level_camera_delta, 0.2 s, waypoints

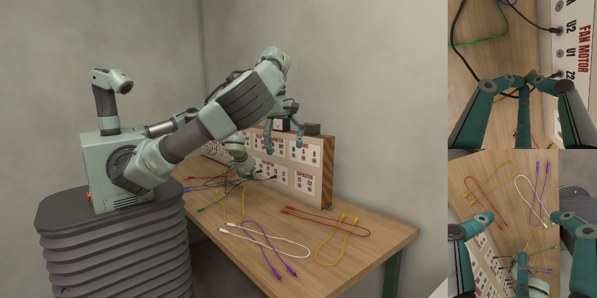R 158 179 735, 6 100 -1, -98 7 18, 95, tips 0 -56 146, 48 28 147, -47 28 147. L 101 405 1085, 30 79 53, 39 -61 69, 6, tips 0 17 147, 9 0 142, -7 -1 142. Base. Camera 1330, -1 24 97, 100 6 0

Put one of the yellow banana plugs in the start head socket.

R500500500500500500501t500500500i500500500m499500500 L559498476499526500494t500499500i489502494m512503493 B500500500
